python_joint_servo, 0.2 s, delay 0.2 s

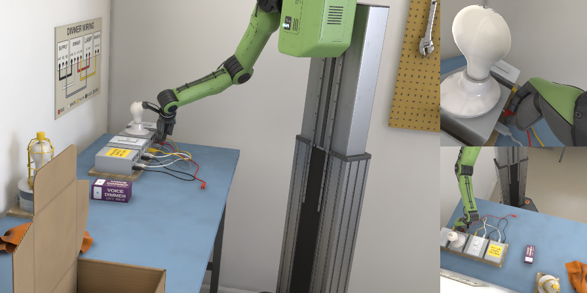R joints -9 35 75 -85 129, 273 -536 46, 8 -11 -99, -60 -80 4, 6, tips 15 34 124, 23 56 125, 5 55 125, -10 43 55. Torso joints 892. Base. Camera 1234 1360 701, -52 -80 -30, -85 52 9
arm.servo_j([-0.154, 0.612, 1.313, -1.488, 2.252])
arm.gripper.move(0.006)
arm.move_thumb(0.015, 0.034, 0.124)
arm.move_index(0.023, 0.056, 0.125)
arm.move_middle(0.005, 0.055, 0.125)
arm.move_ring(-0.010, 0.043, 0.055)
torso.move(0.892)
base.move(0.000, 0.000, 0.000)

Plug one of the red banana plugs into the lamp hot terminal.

arm.servo_j([-0.127, 0.612, 1.281, -1.475, 2.238])
arm.gripper.move(0.000)
arm.move_thumb(0.018, 0.060, 0.114)
arm.move_index(0.021, 0.043, 0.120)
arm.move_middle(0.005, 0.044, 0.119)
arm.move_ring(-0.010, 0.042, 0.056)
